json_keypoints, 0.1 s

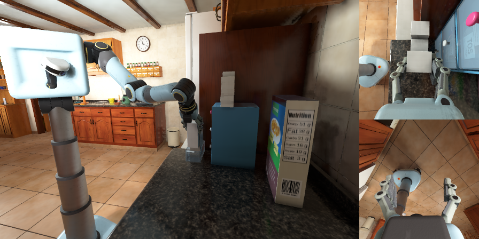R 516 -241 1029, 0 0 -100, 0 -100 0, 104. L 491 530 1058, -42 48 -77, 74 67 1, 47. Camera 1076 108 1257, -84 50 -21, 52 86 -3
{"right": {"points": [515.9, -240.9, 1148.8, 515.9, -178.8, 1028.8, 516.0, -302.8, 1028.8]}, "left": {"points": [541.4, 472.7, 1151.0, 516.0, 552.1, 1058.4, 466.2, 507.3, 1057.9]}}

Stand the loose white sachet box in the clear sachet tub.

{"right": {"points": [515.7, -241.0, 1148.9, 515.8, -179.0, 1028.9, 515.8, -303.0, 1028.9]}, "left": {"points": [540.3, 474.3, 1138.2, 511.3, 550.6, 1045.6, 468.5, 512.1, 1045.2]}}
